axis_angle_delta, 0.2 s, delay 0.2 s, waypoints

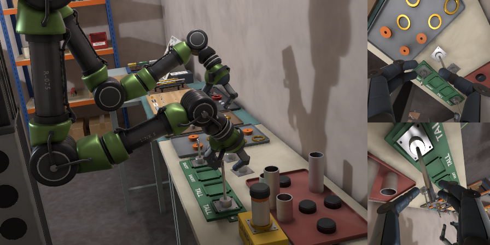R 449 -163 954, 14 52 -84, -81 55 20, 36, tips 0 -27 145, 12 27 147, -12 25 147. L 567 146 1014, 0 1 -100, 56 -83 -1, 38, tips 0 27 133, 12 -28 134, -12 -28 133. Base. Camera 68 -1099 1439, 27 91 -33, 94 -31 -10

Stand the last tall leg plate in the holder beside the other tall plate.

right position: 5.2 10.0 2.8; rotation: -0.36 0.00 -0.93 4.3; gripper: 3.6; thumb: 0.0 0.1 0.0; index: 0.0 -0.1 -0.1; middle: 0.0 0.0 0.0
left position: 6.7 3.5 -2.6; rotation: 0.55 -0.04 -0.83 0.6; gripper: 4.8; thumb: 0.0 0.6 -0.3; index: 0.0 -0.3 -0.3; middle: 0.0 -0.3 -0.3
base: 0.0 0.0 0.0
